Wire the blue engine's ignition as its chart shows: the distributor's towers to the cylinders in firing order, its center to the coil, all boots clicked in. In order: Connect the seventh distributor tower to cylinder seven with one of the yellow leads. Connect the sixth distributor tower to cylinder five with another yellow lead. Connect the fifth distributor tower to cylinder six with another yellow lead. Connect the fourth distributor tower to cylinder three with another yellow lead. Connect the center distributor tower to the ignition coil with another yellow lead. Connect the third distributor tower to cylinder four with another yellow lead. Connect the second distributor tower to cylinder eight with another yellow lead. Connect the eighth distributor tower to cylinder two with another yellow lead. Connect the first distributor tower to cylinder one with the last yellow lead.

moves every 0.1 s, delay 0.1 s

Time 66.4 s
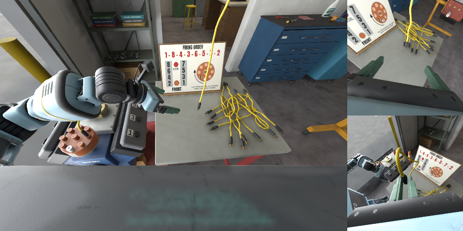C551 R565493344433563539550500586014e628511271 L501583332566564538550500413109e391565292 E500552

hold
hold
hold
hold
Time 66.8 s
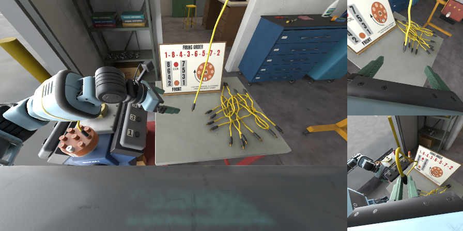C551 R565493344433563539550500586014e628511271 L501583332566564538550500413109e391565292 E500552

hold
hold
hold
hold
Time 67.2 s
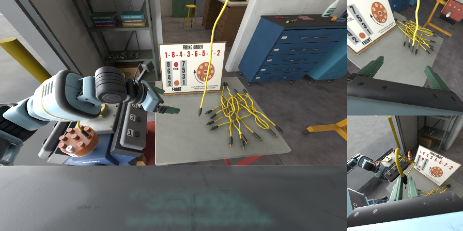C551 R565493344433563539550500586014e628511271 L501583332566564538550500413109e391565292 E500552

hold
hold
hold
hold
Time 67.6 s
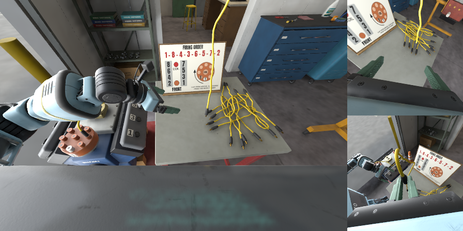C551 R565493344433563539550500586014e628511271 L501583332566564538550500413109e391565292 E500552

hold
hold
hold
hold
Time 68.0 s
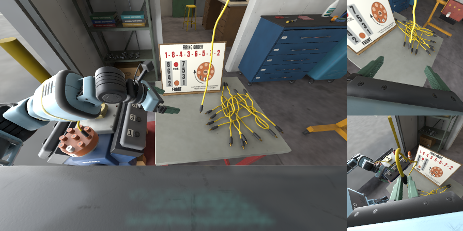C551 R565493344433563539550500586014e628511271 L501583332566564538550500413109e391565292 E500552

hold
hold
hold
hold
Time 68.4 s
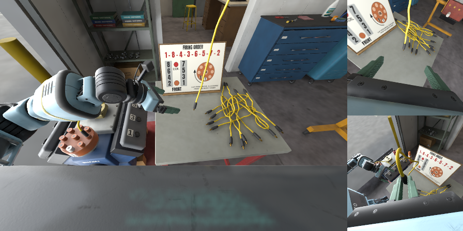C551 R565493344433563539550500586014e628511271 L501583332566564538550500413109e391565292 E500552

hold
hold
hold
hold
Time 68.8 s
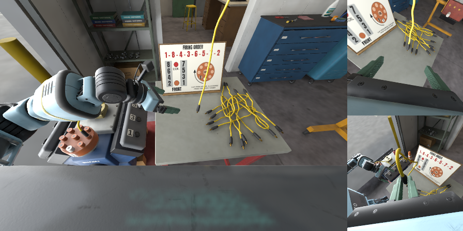C551 R565493344433563539550500586014e628511271 L501583332566564538550500413109e391565292 E500552

hold
hold
hold
hold
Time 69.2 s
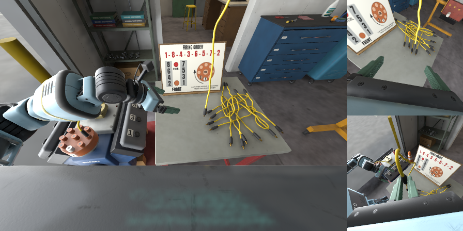C551 R565493344433563539550500586014e628511271 L501583332566564538550500413109e391565292 E500552

hold
hold
hold
hold
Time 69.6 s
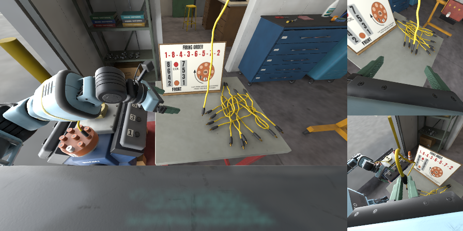C551 R565493344433563539550500586014e628511271 L501583332566564538550500413109e391565292 E500552

hold
hold
hold
hold
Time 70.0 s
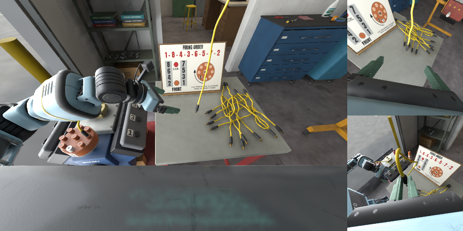C551 R565493344433563539550500586014e628511271 L501583332566564538550500413109e391565292 E500552

hold
hold
hold
hold
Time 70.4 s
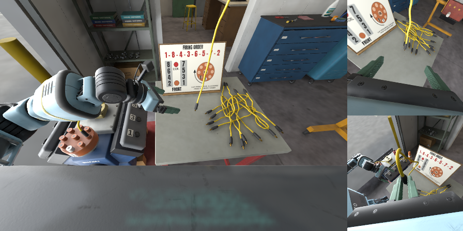C551 R565493344433563539550500586014e628511271 L501583332566564538550500413109e391565292 E500552

L505507502
L510515504
L519527506
L526536507e522519508
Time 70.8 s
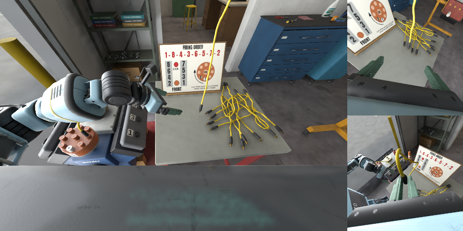C551 R565493344433563539551500586014e628511271 L504587333566564538550500413109e393567293 E500552

L530542508
L531543510
L531540511
L530535512
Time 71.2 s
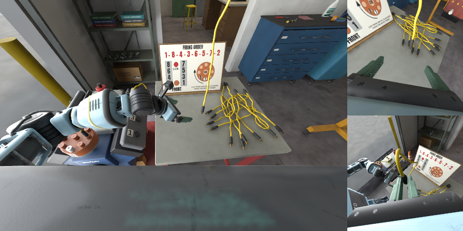C551 R565493344433563539551500586014e628511271 L517605337566564538549500413109e404576296 E500552

L529527513
L528521514500500500466
L525515514
L521511513
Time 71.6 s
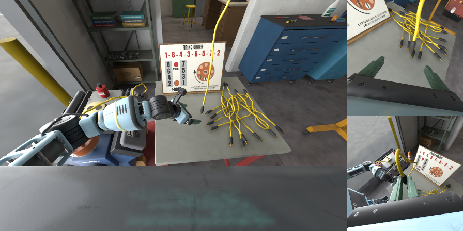C551 R565493344433563539551500586014e628511271 L529616342567564538549500413099e417583298 E500552

L516507510
L512505507
L508503504
L504501503
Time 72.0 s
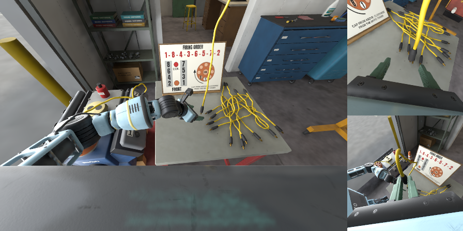C551 R565493344433563539551500586014e628511271 L536620346566564538549500413075e426584299 E500552

L502500501
hold
L500500500
hold
L501499500499500499500
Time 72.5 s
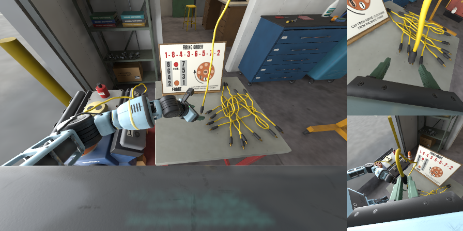C551 R565493344433563539550500586014e628511271 L536620347566564538549500413075e427584300 E500552

L505494500498500498500
L509488499496500496500
L511484499495500495500e505493504
L511485500495500495500e505493504
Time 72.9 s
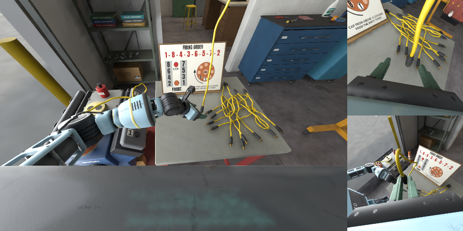C551 R565493344433563539550500586014e628511271 L539616347569563535549494413075e428584300 E500552

L507491500497500497500e504496503
L502497499
hold
hold
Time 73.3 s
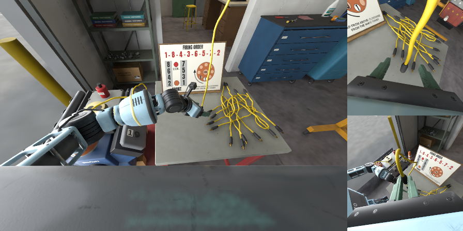C551 R565493344433563539550500586014e628511271 L541613346571562533549490414075e430582301 E500552

hold
hold
hold
hold
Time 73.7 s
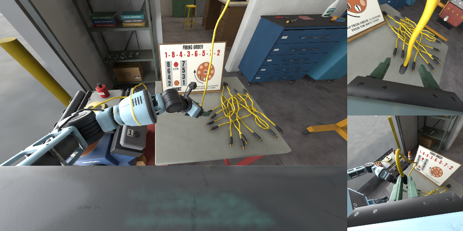C551 R565493344433563539550500586014e628511271 L541613346571562533549490414075e430582301 E500552

hold
L496500499497500505460
L492500499494501509460
L494499499496501507460
L497501499499500503460
